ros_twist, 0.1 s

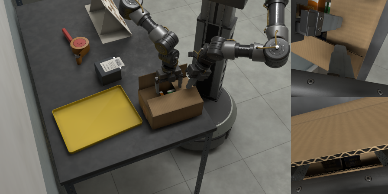R 500 -27 114, 6 6 -100, -73 68 0, 106. L 466 63 140, 30 -29 -91, -66 62 -42, 0. Base. Camera 1545 411 1397, -56 -31 -77, -46 89 -2

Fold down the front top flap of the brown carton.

right_twist: {linear: {x: 0.008, y: -0.057, z: 0.261}, angular: {x: 0.11, y: -0.16, z: 0.01}}
right_gripper: {position: 0.081}
left_twist: {linear: {x: 0.001, y: -0.003, z: -0.049}, angular: {x: 0.00, y: 0.00, z: 0.00}}
left_gripper: {position: 0.000}
cmd_vel: {linear: {x: 0.000, y: 0.000}, angular: {z: 0.00}}
